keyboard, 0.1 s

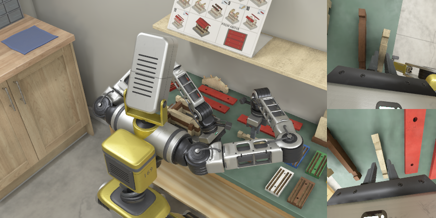R 345 1141 1110, 0 100 0, 60 0 80, 28. L 185 1150 1003, 35 89 -30, -63 -1 -78, 17. Base. Camera 1198, -3 66 75, 100 4 0

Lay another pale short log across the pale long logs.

L> a9 r13 w12 q5 j1 x17
